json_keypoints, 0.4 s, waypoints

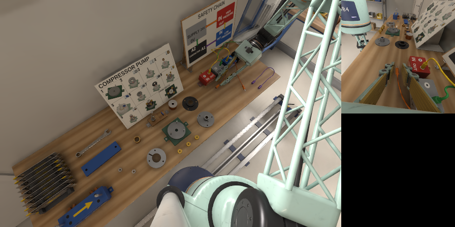R 679 182 55, -70 37 -61, 47 88 0, 27. Base. Camera 34 234 840, 37 17 -92, 41 -91 0
{"arm": {"points": [763.0, 137.4, 128.6, 668.4, 161.3, 54.9, 690.6, 202.7, 54.8]}, "base": [0.0, 0.0, 0.000]}

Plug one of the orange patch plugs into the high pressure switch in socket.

{"arm": {"points": [763.4, 139.5, 101.4, 669.3, 163.9, 27.7, 689.8, 202.9, 27.6]}}
